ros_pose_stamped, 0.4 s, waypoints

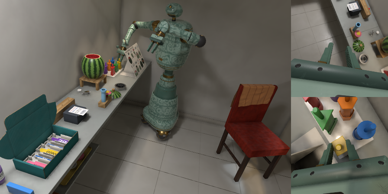R 425 -384 113, 42 14 -90, 33 -94 1, 34. L 574 355 464, 61 8 -78, 14 -99 0, 34. Base. Camera 1457 1481 888, -54 -68 -50, -82 57 10
right_pose: {position: {x: 0.4247, y: -0.3836, z: 0.1126}, orientation: {x: -0.960, y: -0.166, z: -0.223, w: 0.033}}
right_gripper: {position: 0.0345}
left_pose: {position: {x: 0.5736, y: 0.3553, z: 0.4635}, orientation: {x: -0.942, y: -0.064, z: -0.328, w: 0.022}}
left_gripper: {position: 0.0345}
base: {forward: 0.0000, left: 0.0000, turn_left: 0.000}

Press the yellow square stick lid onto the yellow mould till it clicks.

right_pose: {position: {x: 0.4239, y: -0.3840, z: 0.1280}, orientation: {x: -0.960, y: -0.166, z: -0.222, w: 0.033}}
left_pose: {position: {x: 0.5738, y: 0.3554, z: 0.4634}, orientation: {x: -0.942, y: -0.064, z: -0.328, w: 0.022}}
